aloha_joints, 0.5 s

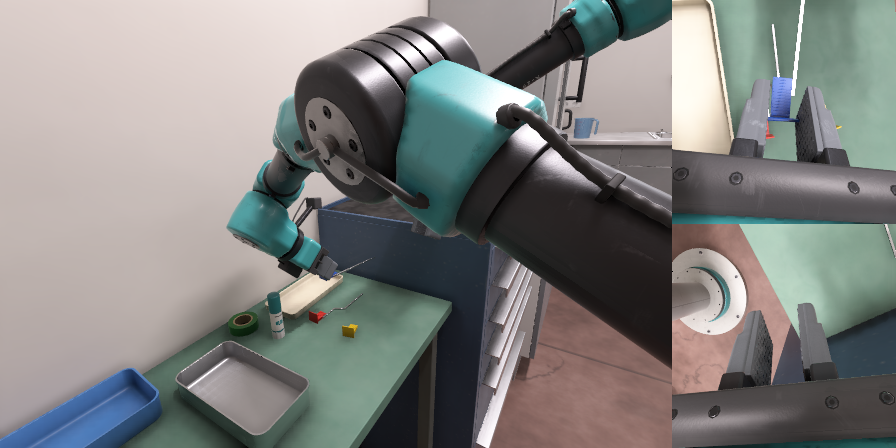R joints -18 37 94 8 48 -74, 625 -56 199, -1 44 -90, 100 -6 -4, 24. L joints -5 57 61 28 62 83, 769 94 121, 1 -70 -71, -100 -3 2, 24. Camera 243 450 430, 76 -57 -32, -62 -79 -6
[-0.083, 1.001, 1.065, 0.490, 1.084, 1.455, 0.25, -0.309, 0.653, 1.638, 0.146, 0.833, -1.293, 0.25]

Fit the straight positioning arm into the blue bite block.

[-0.030, 1.241, 0.531, 0.441, 1.297, 1.606, 0.00, -0.245, 0.600, 1.632, 0.383, 0.884, -1.499, 0.25]
